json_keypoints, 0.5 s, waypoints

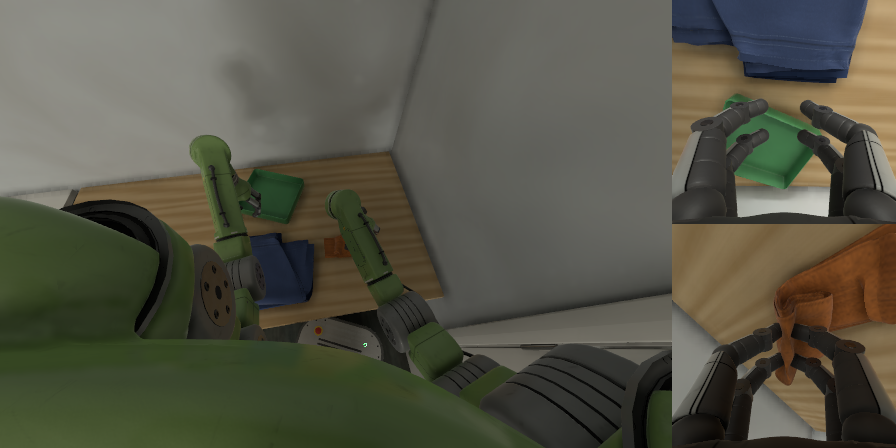R 461 -6 67, 18 -36 -91, 19 92 -33, 4, tips 19 -7 146, 18 13 145, -18 12 145, -18 -6 147. L 403 406 157, 0 0 -100, -41 91 1, 32, tips 18 24 147, 18 -24 146, -18 -24 146, -18 24 146. Base. Camera 96 18 789, 46 12 -88, 26 -97 0
{"right": {"points": [439.2, 37.5, 176.9, 458.5, -16.8, 71.0, 463.1, 5.2, 63.2], "thumb": [19.1, -6.5, 146.2], "index": [18.4, 13.2, 144.7], "middle": [-18.4, 12.2, 145.0], "ring": [-18.4, -5.6, 147.2]}, "left": {"points": [403.5, 405.6, 277.4, 392.3, 429.8, 157.6, 413.6, 382.5, 157.3], "thumb": [18.1, 23.7, 146.5], "index": [18.4, -24.1, 146.1], "middle": [-18.4, -24.5, 146.2], "ring": [-18.4, 23.6, 146.2]}, "base": [0.0, 0.0, 0.000]}

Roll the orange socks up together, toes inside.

{"right": {"points": [415.5, 82.2, 179.0, 454.7, 13.2, 88.4, 455.3, 30.2, 78.0], "thumb": [18.9, 19.9, 129.4], "index": [18.4, -22.3, 123.6], "middle": [-18.4, -23.8, 123.1], "ring": [-18.4, 32.4, 118.2]}, "left": {"points": [402.4, 406.4, 277.2, 392.3, 429.9, 157.1, 413.6, 382.3, 157.3], "index": [18.4, -25.0, 146.5], "middle": [-18.4, -24.9, 146.2], "ring": [-18.4, 24.2, 146.1]}, "base": [-0.2, 0.3, 0.000]}
